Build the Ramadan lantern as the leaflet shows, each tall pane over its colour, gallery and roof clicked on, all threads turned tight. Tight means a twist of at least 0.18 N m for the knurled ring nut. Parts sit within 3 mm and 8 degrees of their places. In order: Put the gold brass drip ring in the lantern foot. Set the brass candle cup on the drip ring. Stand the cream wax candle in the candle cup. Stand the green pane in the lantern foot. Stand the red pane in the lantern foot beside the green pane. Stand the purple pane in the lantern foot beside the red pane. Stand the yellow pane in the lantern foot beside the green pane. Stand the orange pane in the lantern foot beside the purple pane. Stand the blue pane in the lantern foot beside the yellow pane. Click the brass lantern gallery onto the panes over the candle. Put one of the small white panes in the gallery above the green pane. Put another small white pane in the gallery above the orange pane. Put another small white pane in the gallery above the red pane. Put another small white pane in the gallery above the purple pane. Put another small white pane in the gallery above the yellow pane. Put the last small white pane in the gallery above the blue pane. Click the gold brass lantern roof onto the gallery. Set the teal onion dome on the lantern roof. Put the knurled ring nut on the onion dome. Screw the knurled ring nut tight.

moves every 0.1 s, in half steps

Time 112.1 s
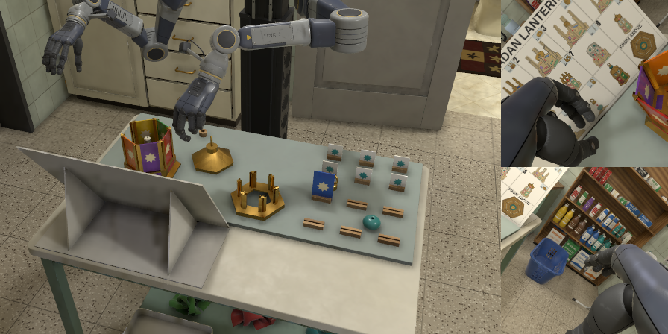C539 R368704614489590459477457413096t515488623i521606624m504606625r487607622l472604602e419723693 L468699528495600495556506582017t515469624i524437625m506437625r490460566l479461560e562648564

L608502485502488499500e586496525
L608504485502490499500e582498530
L608506485502490496500e579500533
L607506486502488496500e574504537
L607508486502488499500e573506542
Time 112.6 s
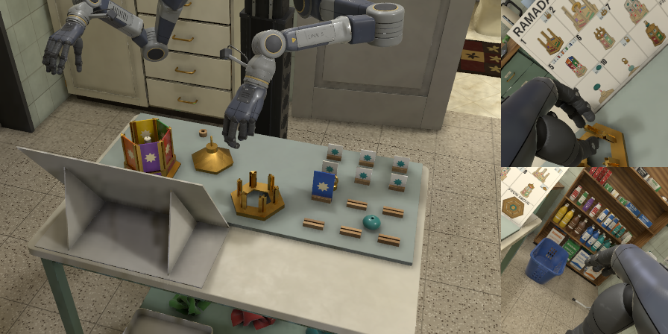C539 R368704614489590459477457413096t515488623i521606624m504606625r487607622l472604602e419723693 L497701523498600496547504588018t515470624i524437625m506437625r490460566l479461560e585648572

L605510484502488499500e571508546
L605510484503488498500e564508547
L605512484503490498500e554508546
L605512484502490499500e551510548
L607514486501488497500e547512549
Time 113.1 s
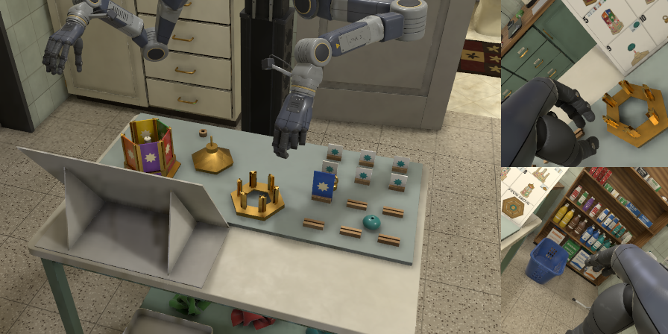C539 R368704614489590459477457413096t515488623i521606624m504606625r487607622l472604602e419723693 L526705518499600498538502593018t515470624i524437625m506437625r490460566l479461560e602650585

L600516488502488499500e541510548
L595518486502490499500e532512541
L580520488502492499500e525516534
L561522493502494499500e517514524
L538520497501496497500
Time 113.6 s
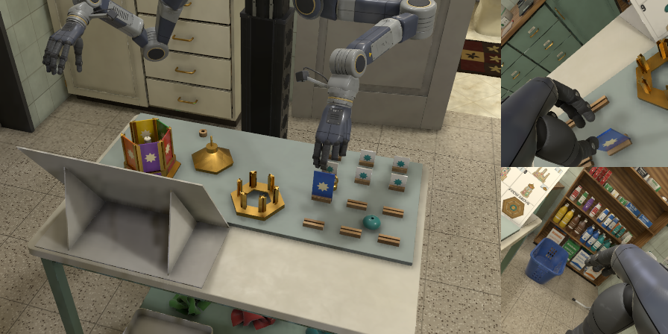C539 R369704614489590459477457413096t515488623i521606624m504606625r487607622l472604602e419723693 L548710515500600500530500595018t515470624i524437625m506437625r490460566l479461560e611654596

L516516499
L503510501
L501504502500500500500
L499500503
hold
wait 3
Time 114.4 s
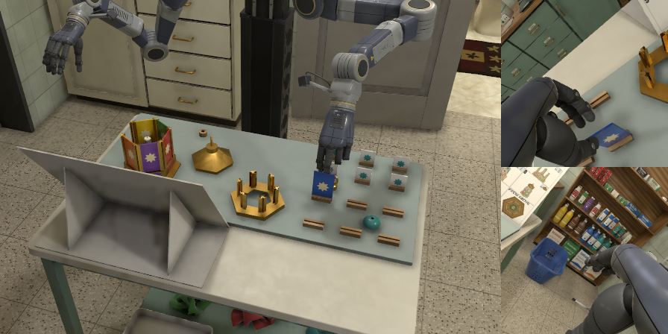C539 R369704614489590459477457413096t515488623i521606624m504606625r487607622l472604602e419723693 L549712515500600500530500595018t515470624i524437625m506437625r490460566l479461560e612655596

L498498501
hold
L499498503
hold
hold
L499512503500498500500
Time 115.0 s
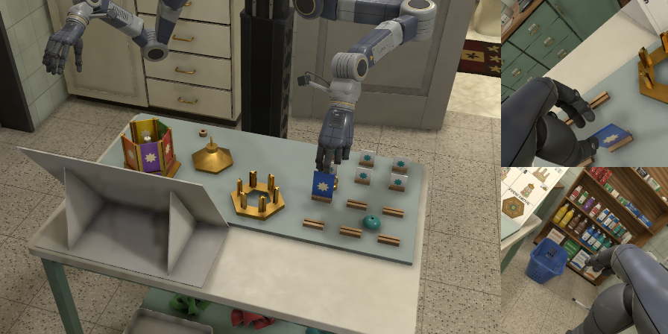C539 R369704614489590459477457413096t515488623i521606624m504606625r487607622l472604602e419723693 L548713515500600500530500595018t515470624i524437625m506437625r490460566l479461560e611655596

L499526503
L498534501
L501536502t500496500i500504500m500504500
L501528502
L501516502t500496500i500505500m500505500
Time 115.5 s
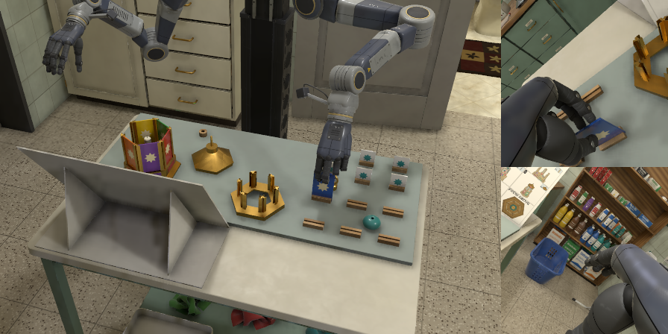C539 R369704614489590459477457413096t515488623i521606624m504606625r487607622l472604602e419723693 L548721515500600500529500596011t515466624i524440625m506440625r490460566l479461560e611660596

L501508502t500496500i500505500m500505500e499502498
Lt500496500i500505500m500505500e499498498
L499500503t500496500i500505500m500505500
Lt500496500i500505500m500505500
Lt500496500i500505500m500504500
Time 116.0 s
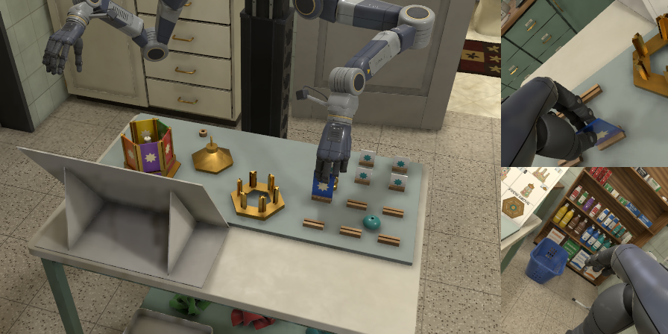C539 R369704614489590459477457413096t515488623i521606624m504606625r487607622l472604602e419723693 L548722515500600500529500596001t515462625i524447626m506447626r490460566l479461560e611660596

Lt502482492i497508496m499508495r500500499l500500499
L501498502t505464480i495516491m499516489r500500497l501500497
L501494502t508453466i494523486m498522484
L501484502t508455469i495524486r500500497l501499497
L499472503i496525486m499523485r500500497l501500497
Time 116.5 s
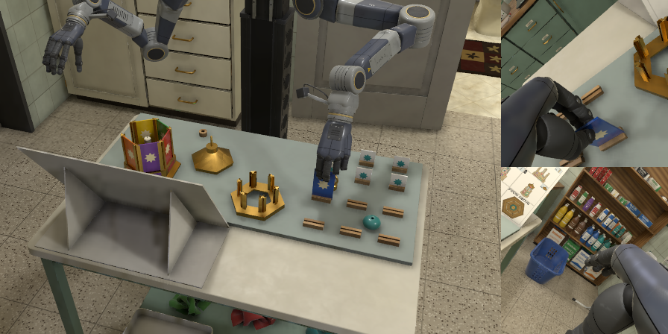C539 R369704614489590459477457413096t515488623i521606624m504606625r487607622l472604602e419723693 L548720515500600500529500596000t515459623i523447625m506447625r490460562l479460556e611660596

L493464504500502500500l500500498
L471456511500510500500r500500497l500500498e493474493
L447450516499518498500e490472483
Re497500499 L424450521497526499500r500499497l500499498e482474474
L408454526497532499500e476476468
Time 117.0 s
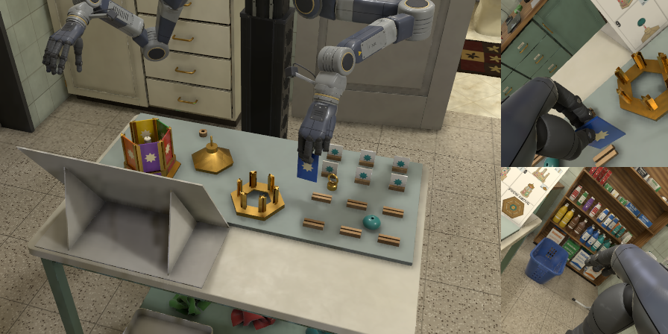C539 R369704614489590459477457413096t515488623i521606624m504606625r487607622l472604602e419722693 L535708518500600498544501590000t515459623i523448625m506447625r490460558l478460553e609653593

L402456528497534499500e470484462
L400458529496536498500i494524486r500499499l500499498e461484456
L400462529496536498500e458488455
L400464529497536499500e453492454
L400468531498536501500m498523484r500499499e448494454
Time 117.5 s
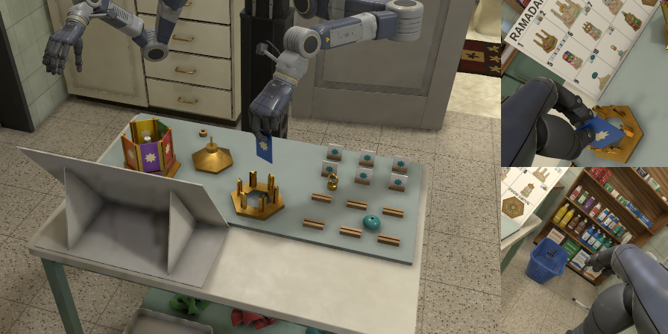C539 R368704614489590459477457413096t515488623i521606624m504606625r487607622l472604602e419723693 L508697526501600495571502570000t515459623i524448625m506447625r490459557l478459551e598649581

L398468530497536499500e444492455
L398470530496536500500e440492457
L398470530497536502500e434494458
L400472529497536502500e431500460
L400474529496536500500e425506462
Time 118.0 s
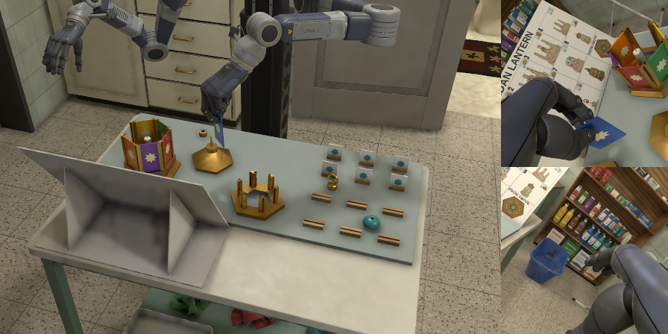C539 R368704614489590459477457413096t515488623i521606624m504606625r487607622l472604602e419723693 L479690534499600492591504542000t515459623i524448625m506447625r490458556l478459551e581647570

L398476530496536500500e417506464
L397478531497536502500e414500471
L398478530497536502500
L398478530497538502500
L398482530497538502500e403510487
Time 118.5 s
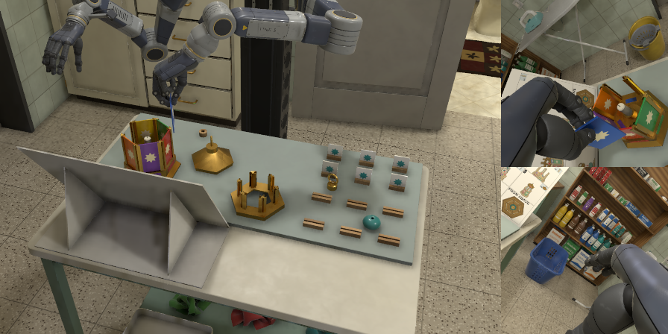C539 R368704614489590459477457413096t515488623i521606624m504606625r487607622l472604602e418723694 L451684542495599490600506507000t515459623i524448625m506447625r490458556l478459551e557649563

L400486531497536502500e398506495
L403490529498536504500e398510502
L406496527498534504500e400514510
L422504522498528504500e412516514
L443512518497522502500e434514515
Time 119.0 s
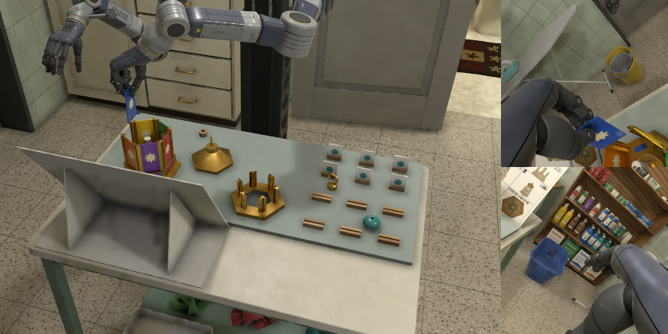C539 R368704614489590459477457413096t515488623i521606624m504606625r487607622l472604602e419723693 L425684549490599491597507477000t515459623i524448625m506447625r490458556l478459551e530651564

L469516510497512502500e461514510
L489514505e483510503
L503510501e497508499
Le502500499
hold
